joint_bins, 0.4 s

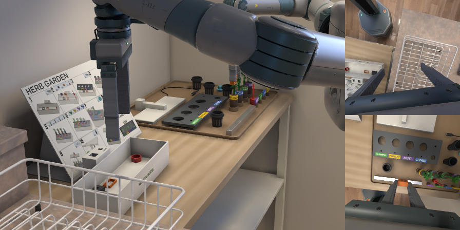R joints 93 96 -86 129 -87 96 55, 359 -514 170, 0 -2 -100, -36 -93 2, 35. L joints 113 52 -95 86 103 -104 35, 624 398 332, 0 0 -100, 0 100 0, 128. Torso joints 720. Base. Camera 440 1409 697, 7 -94 -33, -100 -7 -2

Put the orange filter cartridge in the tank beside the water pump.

127 68 119 135 123 117 191 58 128 128 128 128 128 128 128 255 128 128 128 128
